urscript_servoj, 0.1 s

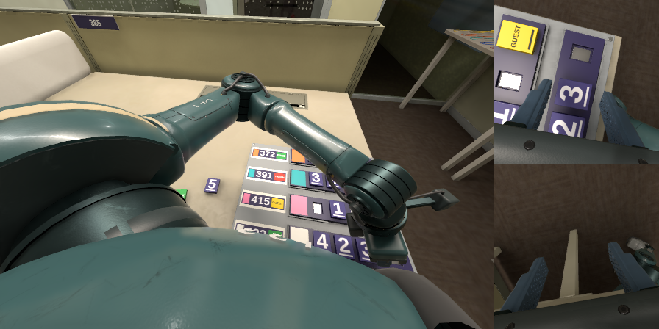R joints 95 45 -97 76 -86 88 -91, 551 -296 111, 0 -1 -100, -85 -53 0, 72. L joints 80 18 -92 121 -121 72 48, 350 -73 75, 26 -40 -88, -85 -53 -1, 58. Torso joints 284. Base. Head 42 49. Camera 87 52 458, 48 44 -76, 67 -74 0
servoj([1.6613, 0.7815, -1.6853, 1.3320, -1.5039, 1.5356, -1.5832]) # right
rq_move(89) # right
servoj([1.4031, 0.3163, -1.5985, 2.1159, -2.1138, 1.2491, 0.8453]) # left
rq_move(122) # left
set_torso([0.284])
set_base([0.000, 0.000, 0.0000])
set_head([0.7361, 0.8636])

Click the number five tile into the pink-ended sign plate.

servoj([1.4612, 0.3130, -1.5310, 2.1279, -2.0182, 1.2955, 0.8373]) # left
set_base([0.000, 0.000, -0.0004])
set_head([0.7338, 0.8628])
